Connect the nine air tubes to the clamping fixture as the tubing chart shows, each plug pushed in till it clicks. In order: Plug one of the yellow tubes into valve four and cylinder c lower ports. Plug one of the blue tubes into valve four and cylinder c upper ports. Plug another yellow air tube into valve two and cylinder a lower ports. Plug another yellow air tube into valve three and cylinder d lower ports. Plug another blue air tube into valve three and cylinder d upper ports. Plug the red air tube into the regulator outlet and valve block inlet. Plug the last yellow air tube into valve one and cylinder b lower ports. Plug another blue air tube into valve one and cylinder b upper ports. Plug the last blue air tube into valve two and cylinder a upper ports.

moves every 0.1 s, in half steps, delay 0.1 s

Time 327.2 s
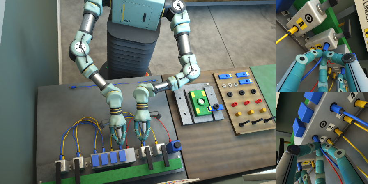C563 R507757303516553416490585552001t500486645i502503648m493497649e453705404 L537757308505543410502410457003t500511644i508498648m492498648e597717388

Lt500509502i504497500m496497500
Lt500510502i504498500m496497500
Lt500510502i504498500m496497500
Lt500510501i504498500m496497500
Lt500510500i503498499m497498499
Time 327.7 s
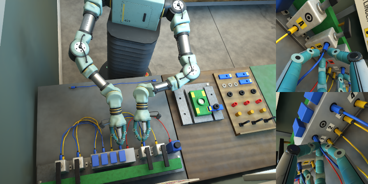C563 R507757303516553416490585552001t500486645i502503648m493497649e453705404 L537757308505543410502410457020t500524646i513493648m487492648e597717388

Lt500510500i501499499m499499499
Lt500511501i500500499m500500499
Lt500511500m501501499
Lt500510500
hold
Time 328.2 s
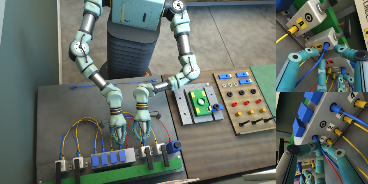C563 R507757303516553416490585552001t500486645i502503648m493497649e453705404 L537757308505543410502410457034t500540647i515491647m485491647e597717388

hold
Rt500494499i505501501m499508501
Rt500495499 Lt500501500
Rt500495499
Rt500491500i505502500m497505500
